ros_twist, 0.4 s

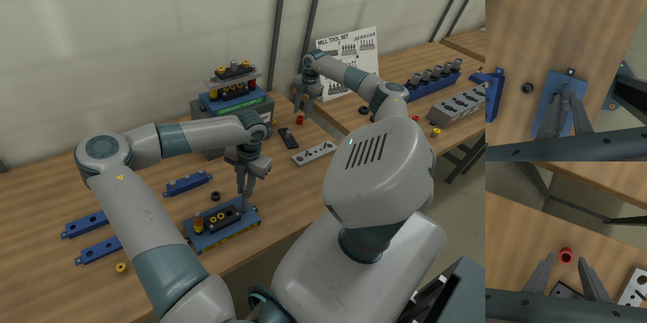R 616 -660 60, 0 0 -100, -100 0 0, 49. L 416 -114 133, -1 1 -100, -97 -26 0, 19. Base. Camera 29 303 862, 48 -49 -72, -68 -73 5

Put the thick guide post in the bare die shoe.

right_twist: {linear: {x: 0.000, y: 0.000, z: 0.000}, angular: {x: 0.00, y: 0.00, z: 0.00}}
right_gripper: {position: 0.049}
left_twist: {linear: {x: -0.001, y: 0.001, z: -0.046}, angular: {x: 0.00, y: 0.00, z: 0.00}}
left_gripper: {position: 0.000}
cmd_vel: {linear: {x: 0.000, y: 0.000}, angular: {z: 0.000}}
